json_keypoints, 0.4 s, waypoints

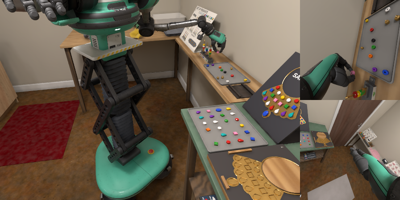R 342 -377 1263, 0 0 -100, 100 0 0, 30, tips 55 104 74, 27 143 97, 5 153 102, -18 145 97, -40 123 85. L 218 638 893, -13 41 -90, -96 -29 1, 4, tips 15 -33 124, 16 -60 126, 6 -44 69, -10 -41 62, -22 -40 56. Base. Camera 799 -507 1334, -62 57 -55, 70 72 -4
{"right": {"points": [341.9, -377.8, 1383.1, 316.9, -377.3, 1263.2, 366.5, -377.3, 1263.1], "thumb": [55.2, 103.7, 74.4], "index": [26.6, 143.1, 97.2], "middle": [4.5, 153.3, 102.2], "ring": [-17.6, 144.7, 97.3], "little": [-39.8, 122.6, 85.4]}, "left": {"points": [233.8, 589.0, 1001.0, 206.6, 634.9, 892.9, 229.2, 641.8, 892.7], "thumb": [15.2, -33.4, 124.3], "index": [15.8, -60.2, 126.4], "middle": [6.2, -43.9, 69.3], "ring": [-10.2, -41.0, 61.7], "little": [-21.8, -40.3, 55.7]}, "base": [0.0, 0.0, 0.000]}

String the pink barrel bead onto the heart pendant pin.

{"right": {"points": [342.0, -377.8, 1383.1, 317.1, -377.4, 1263.2, 366.4, -377.3, 1263.1], "index": [26.7, 143.2, 97.1], "middle": [4.5, 153.4, 101.3], "ring": [-17.8, 144.4, 97.8], "little": [-39.9, 122.6, 85.3]}, "left": {"points": [186.6, 594.3, 1046.0, 178.2, 646.4, 937.8, 198.1, 645.5, 937.6], "thumb": [16.0, -39.0, 123.6], "index": [16.5, -54.8, 125.0], "middle": [6.2, -43.7, 69.9], "ring": [-10.5, -40.4, 62.5], "little": [-21.4, -40.3, 55.6]}, "base": [0.1, 0.0, -0.001]}
